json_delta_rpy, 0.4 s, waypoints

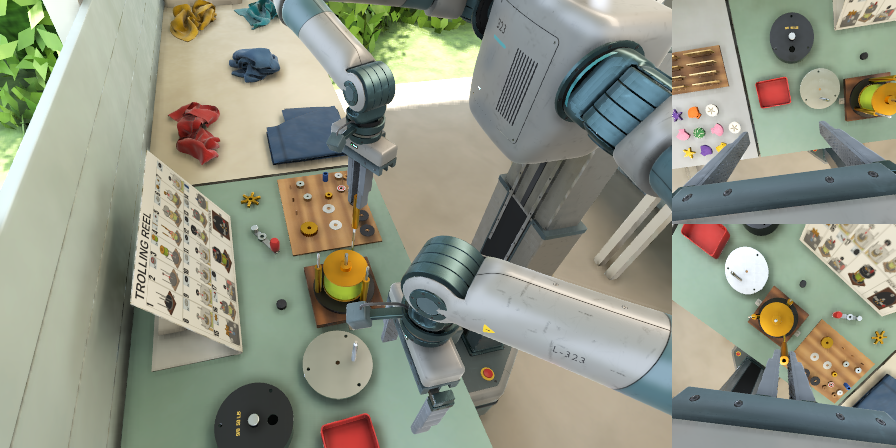R 418 47 262, 0 0 -100, 50 -87 0, 14. L 452 431 266, 0 0 -100, 0 -100 0, 128. Base. Camera 626 639 874, -18 -65 -74, -97 23 3

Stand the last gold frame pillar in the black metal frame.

{"right": {"position": {"x": -0.2, "y": -1.2, "z": -7.1}, "grip": 0.00}, "left": {"position": {"x": 0.1, "y": -0.1, "z": 0.0}}, "base": {"forward": 0.0, "left": 0.1, "turn_left": 0.0}}
